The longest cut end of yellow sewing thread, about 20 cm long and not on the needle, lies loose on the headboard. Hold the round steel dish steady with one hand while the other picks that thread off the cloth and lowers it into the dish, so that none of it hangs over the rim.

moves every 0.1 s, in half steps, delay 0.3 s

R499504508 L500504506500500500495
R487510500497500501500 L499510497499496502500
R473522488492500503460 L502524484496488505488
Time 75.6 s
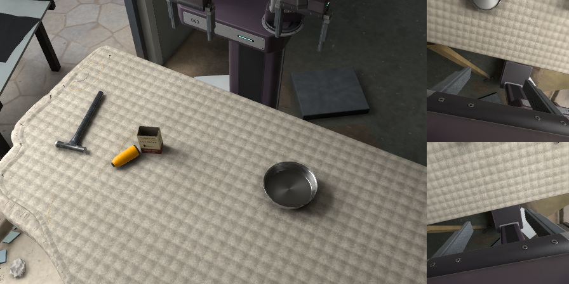C553 R476725516500600500413500549110e471676580 L549710485500600500413500549110e549670545

R453534472487500506460 L504542467495480507500
R439544458484500509460 L506554455492472510480
R429550450481500510460 L508560445491468512500
R426550446481500512481 L509562443489468511491
R424550446481500512500 L509562442489468511500
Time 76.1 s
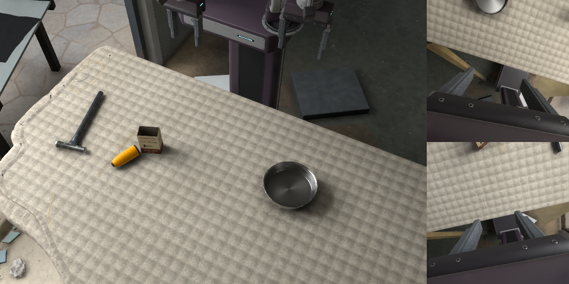C553 R470730510497600494413500549056e469676580 L550716479496600498408497539090e550671544

R426552446479500511500 L509562443489466513492
R426552446479500511500 L509562443489466513500
R426550446479498511500 L509562443489466513492
R424550446479498511500 L509562442489466511500
R424550446478500513500 L510562440489468511492
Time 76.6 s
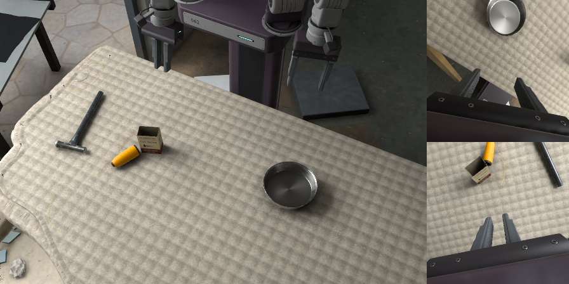C553 R451743494488597479413500549022e464678577 L553732462487598488401488511073e553674538

R426550446479500511500 L510562440489468513500
R428552447481500512500 L509562442489466513491
R434558449481500510500 L511564442489466511500
R443566453484500509500 L514568441489468511493
R455574460 L514572445490476509500
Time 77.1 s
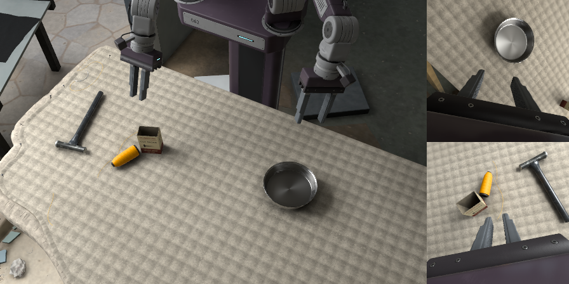C553 R431756478479590462412500548022e458684571 L556749445482595476404477482048e557680529

R468578466494500504500 L514576452494486504497
R479568475 L512566464
R488550487 L510548480497498501500
R494528498 L505526493
R498510506 L500510504
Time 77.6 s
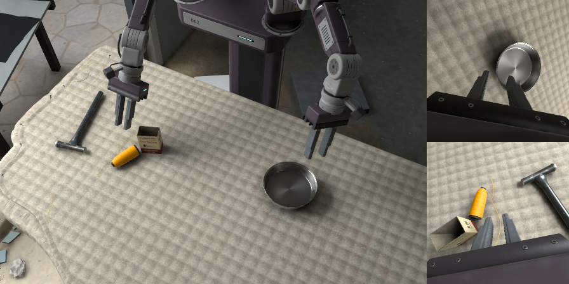C553 R419774465475586455413499548022e452698561 L560767429481593468412469464038e560691519

R500502511498500499500
hold
L497500507498500499495
L495514502
L489536494
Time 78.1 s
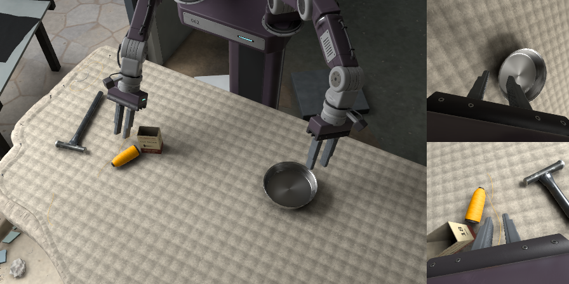C553 R418779463475585455413500548022e451704558 L561772427481592467412469464038e561696515

L487546489500500500497
L489544489
L493530497
L495512507
hold
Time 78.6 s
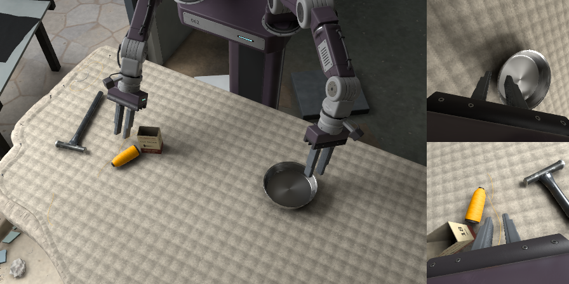C553 R418779463475585454413500548022e451704557 L560779423481592467412469464030e561701512

L498498512498500499495
hold
L498500512500500500495
hold
L498500510500500500495
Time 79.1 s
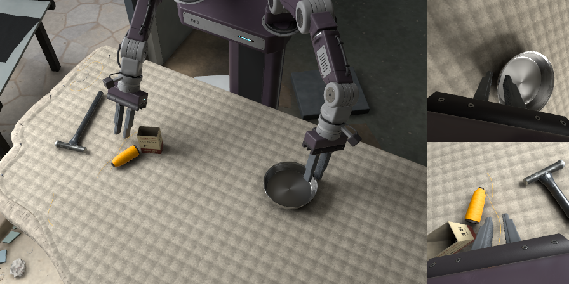C553 R418779463475585454413500548022e451704558 L559782422481592466412469464025e561704510

hold
L498500512498500499495
hold
L500502513500500500497
hold
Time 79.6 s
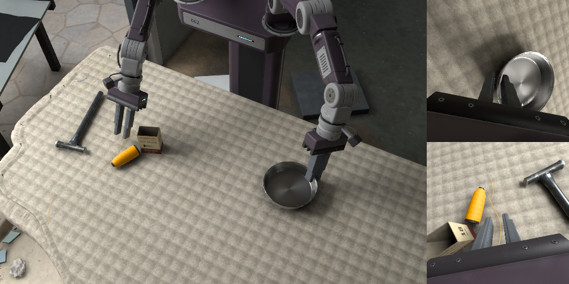C553 R418779463475585454413500548022e451704558 L559782422481592467412469464010e561705510

L500504513500500500497
hold
R501502509
L500504513500500500505
hold
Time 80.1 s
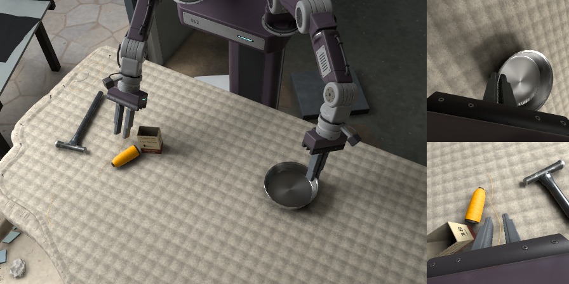C553 R418779463475585454413500548022e451704558 L559782422481592466412469464005e560704510

hold
hold
hold
L497482514
L492466521501506498500
L476468536498516499500
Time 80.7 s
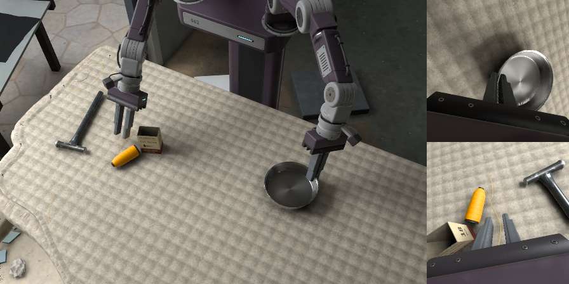C553 R418779463475585454413500548022e451704557 L559782422481592466412468464005e561704510

L461482552497526501500
L454490560499532502500
L453494561499534502500
L454498560499534502500
L455500558501534503500
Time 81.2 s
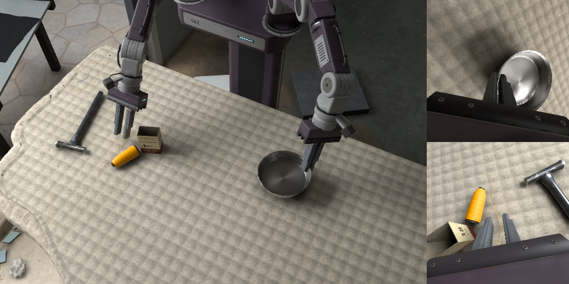C553 R418779463475585455413500548022e451704558 L554777428477592469408470477005e559697514

L455500558501534503500
R501504509 L457500558499534502500
R500516506 L463504552499528502500
R498532506 L471510543501522503500
R499538504 L482522525501512503500
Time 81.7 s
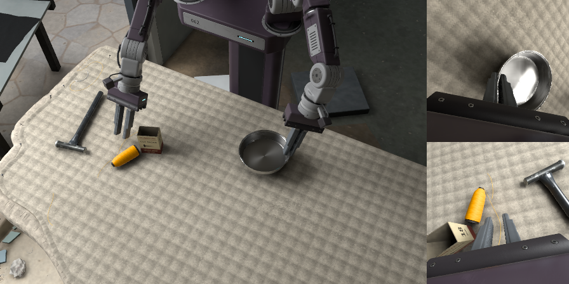C553 R418779463475585455413500548022e451704558 L542777442469592478405469507005e556689520

R499534504 L491528512
R500520506 L497520507
hold
hold
hold
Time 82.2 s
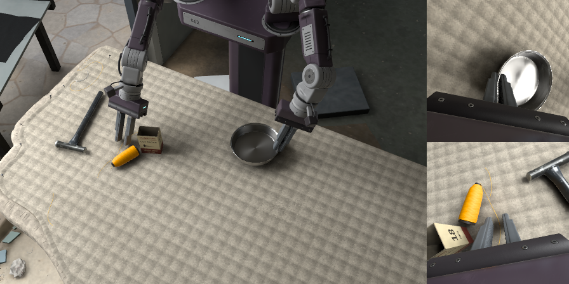C553 R418787462475585455413500549022e450709555 L537782449465592482407468520005e554687521

L500502506500502500500
hold
hold
R500500511500500500484
hold
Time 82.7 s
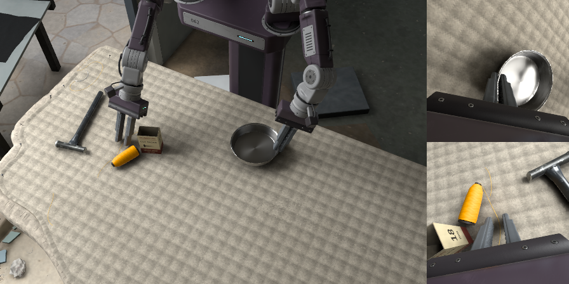C553 R418787462475585454413500548022e450709555 L537782449464592482407468519005e555688521

hold
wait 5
R502500511
hold
hold
hold
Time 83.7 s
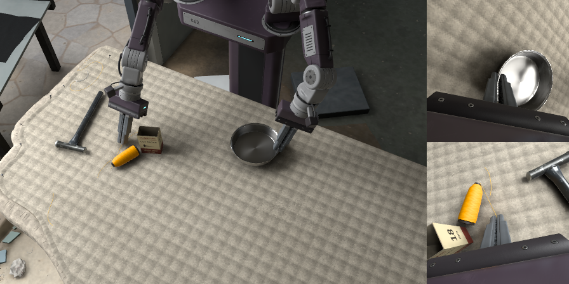C553 R417787462475585455413500548002e450709555 L537782449465592482407468520005e555688521

hold
hold
hold
hold
R500498511
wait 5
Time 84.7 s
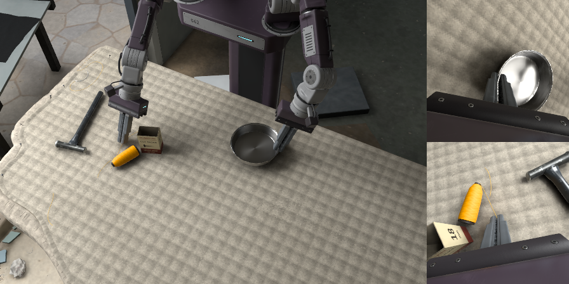C553 R417786462475585454413500548002e450708556 L537782449464592482407468520005e555688521

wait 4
R504478512
R507452515500498500500
R512428519498492499500
R516416521496486500500
R519410524496482500500
R519416524496482500500
R514434520496484500500
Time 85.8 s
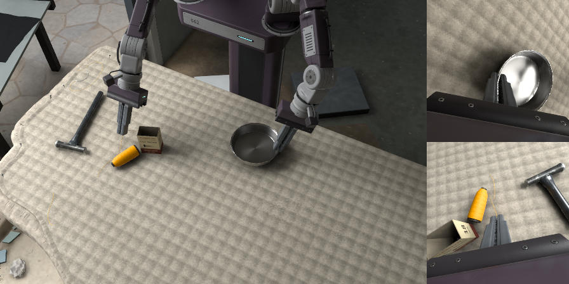C553 R419775464476585453411500545002e451702559 L537782449464592482407468520005e555688521

R510454514496488500500
R507478511
hold
R500502506
hold
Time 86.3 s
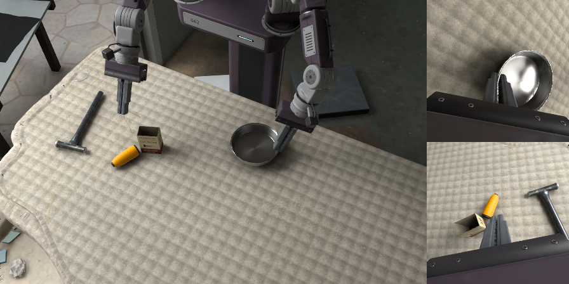C553 R423757467482582446406501533002e452689567 L537782449465592482407468519005e555688521

hold
hold
hold
hold
hold
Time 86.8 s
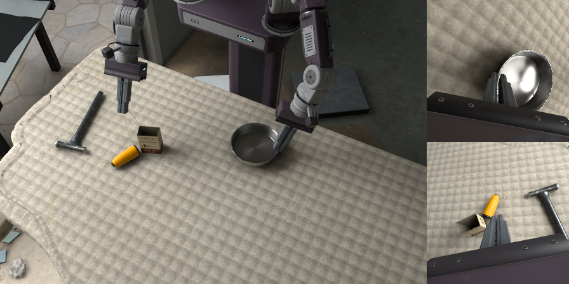C553 R423757467482583446406501533002e452689568 L537782449465592482407468520005e555688521

hold
hold
hold
hold
hold
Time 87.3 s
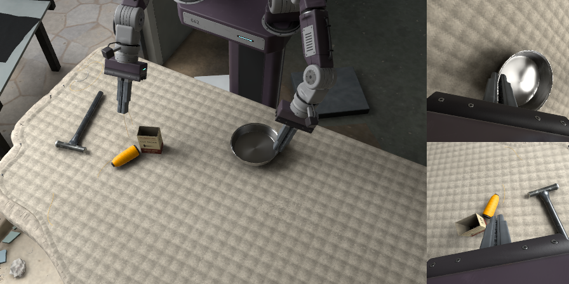C553 R423757467482583446406501533002e452689568 L537782449465592482407468520005e555688521

hold
hold
hold
hold
hold
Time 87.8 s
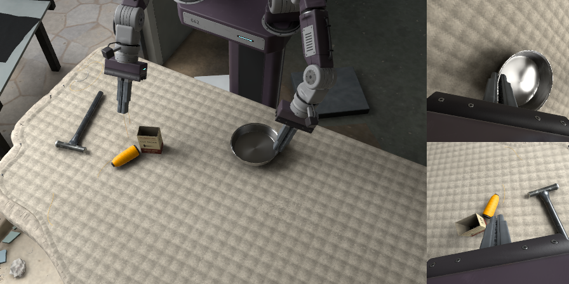C553 R423757467482583446406501533002e452689568 L537782449465592482407468520005e555688521

hold
hold
hold
hold
hold
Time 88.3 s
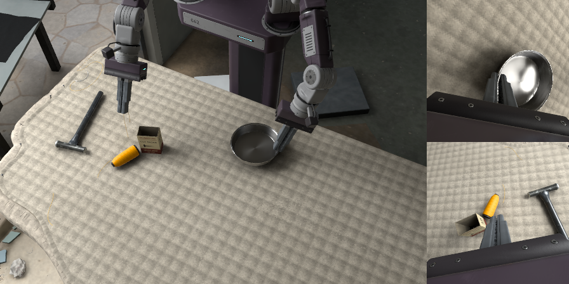C553 R423757467482583446406501533002e452689568 L537782449465592482407468520005e555688521

hold
hold
hold
hold
hold
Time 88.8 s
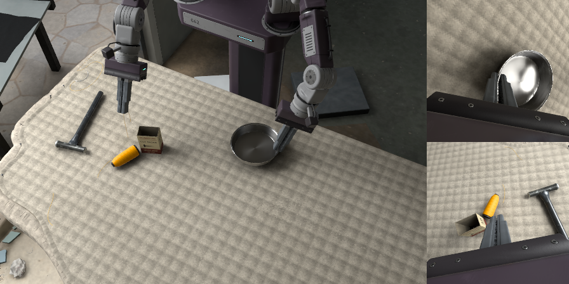C553 R423757467482583446406501533002e452689568 L537782449465592482407468520005e555688521

hold
hold
hold
hold
hold
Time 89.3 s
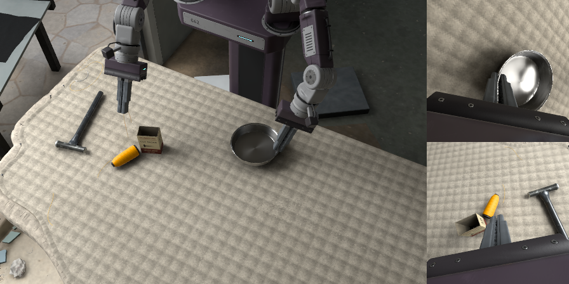C553 R423757467482583446406501533002e452689568 L537782449465592482407468520005e555688521

hold
hold
hold
hold
hold
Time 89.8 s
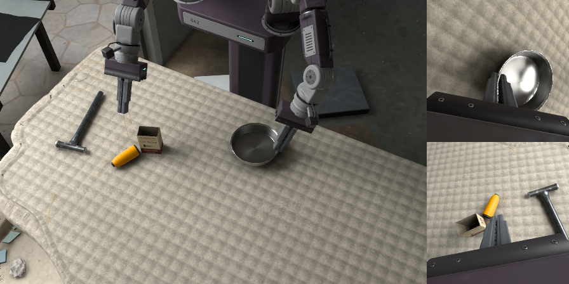C553 R423757467482583446406501533002e452689568 L537782449465592482407468520005e555688521

hold
hold
hold
hold
hold
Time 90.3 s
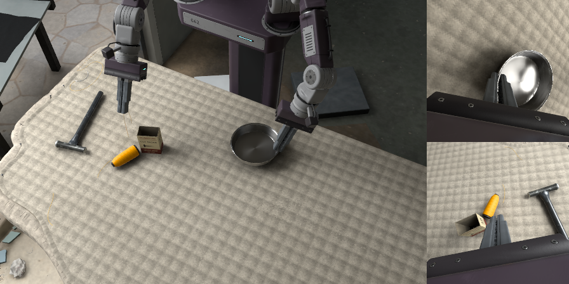C553 R423757467482583446406501533002e452689568 L537782449465592482407468520005e555688521

hold
hold
hold
hold
hold
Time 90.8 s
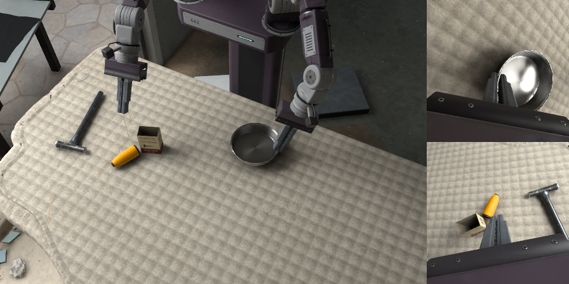C553 R423757467482583446406501533002e452689568 L537782449465592482407468520005e555688521

hold
hold
hold
hold
hold
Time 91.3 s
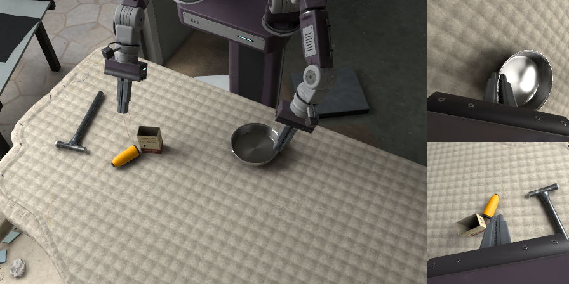C553 R423757467482583446406501533002e452689568 L537782449465592482407468520005e555688521

hold
hold
hold
hold
hold
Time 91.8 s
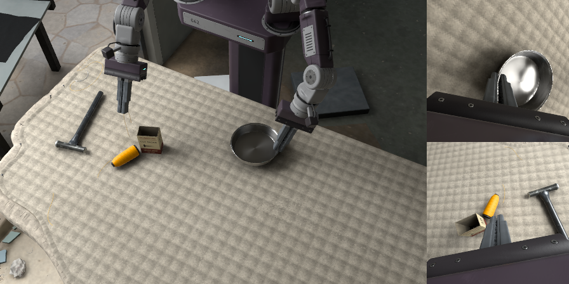C553 R423757467482583446406501533002e452689568 L537782449465592482407468520005e555688521

hold
R526494504498496499500
R556486500497490497500
R582476497495486496500
R598472494495484496500
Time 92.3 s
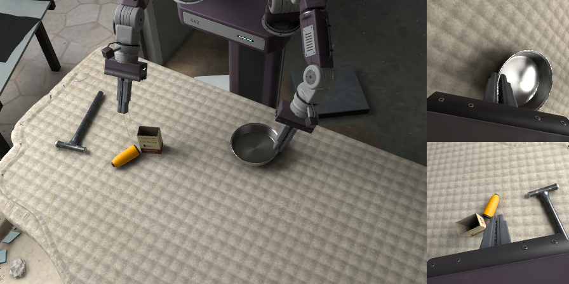C553 R423757467482583446405501533002e452689568 L537782449465592482407468520005e555688521

R605468493495484496500
R610468492495482496500
R610468492493482495500
R609470494494482493500
R609472494494482493500
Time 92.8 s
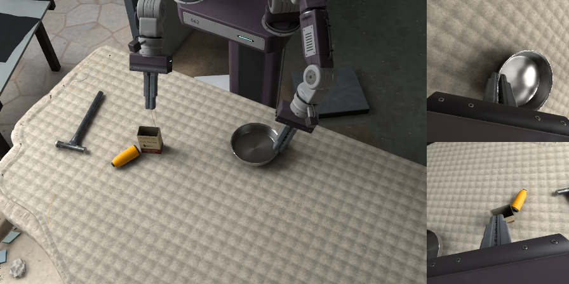C553 R448749464492581441402505520002e460684570 L537782449464592482407468520005e555688521

R611476495494482493500
R611490495495484496500
R612500493495484496500
R614506494495484496500
R613508496494484493500
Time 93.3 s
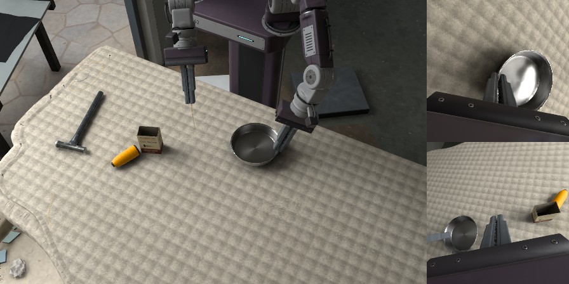C553 R477742461505578437401510504002e469682572 L537782449465592482407468520005e555688521

R613508496494484493500
R610508497495484496500
R603508498495486496500
R592514500495488496500
R555532508495492496500
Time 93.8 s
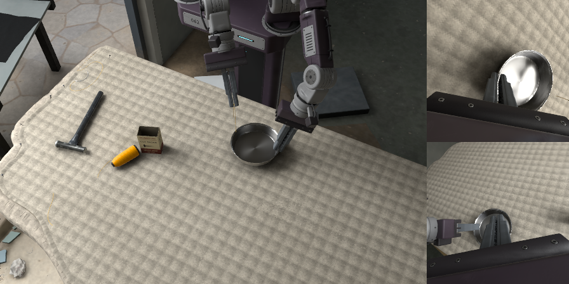C553 R508743458517575436401513490002e479687568 L537782449464592482407468520005e555688521

R513550516497496497500
R482556519
R466556517498498499500
R460554510
R457550501
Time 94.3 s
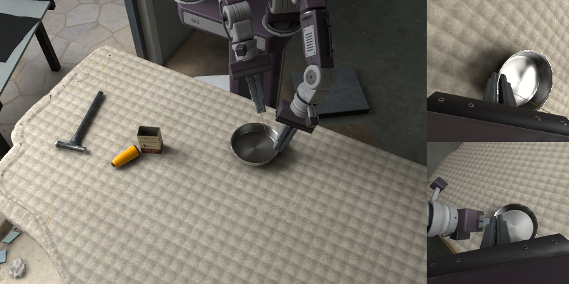C553 R523751458523573435403515482002e487692565 L537782449464592482407468520005e555688521

R461550490
R469550480
R483548472
R494548470
R506550472
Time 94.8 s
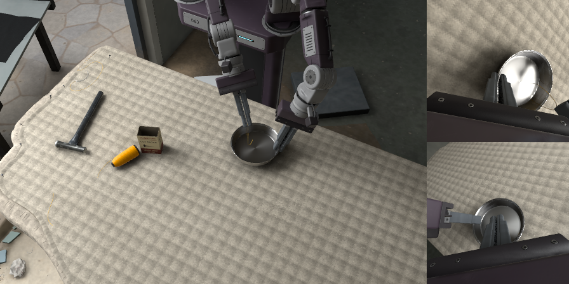C553 R514764456523573435403515481002e482693563 L537782449465592482407468520005e555688521

R517548479
R521542489500500500500
R520532499
R512518509
hold
